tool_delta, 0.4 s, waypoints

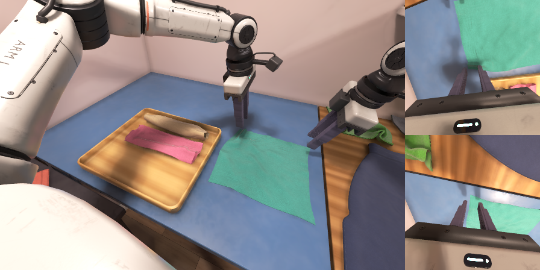R 333 346 364, -13 96 24, -41 16 -90, 33. L 130 331 445, 19 98 6, -45 15 -88, 33. Base. Head 32 42. Camera 398, 0 67 74, 100 0 0

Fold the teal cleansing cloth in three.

R499507498498498501500 L499507498499502556500 B500500500 E501500
